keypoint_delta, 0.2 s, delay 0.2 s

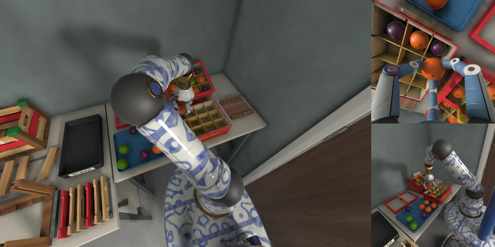R -6 568 478, 0 100 0, -31 0 95, 44, tips 0 -30 146, 26 14 146, -25 15 146. Base. Head -16 56. Camera 673, 0 83 56, 100 0 0

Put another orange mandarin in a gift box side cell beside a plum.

R531541513498500515502500485t500506498i493495497m507497498 B500500500
